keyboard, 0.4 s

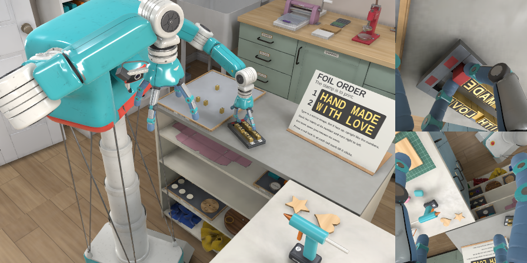R -69 466 696, 0 100 0, 37 0 93, 126, tips 0 -73 123, 72 0 123, 0 72 123, -72 0 123. L 207 952 1338, 1 100 -2, 90 0 44, 14, tips 0 14 123, 93 0 112, 0 -13 124, -93 0 112. Base. Camera 990, 0 61 79, 100 -1 0

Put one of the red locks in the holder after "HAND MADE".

L> f2 s1 x14
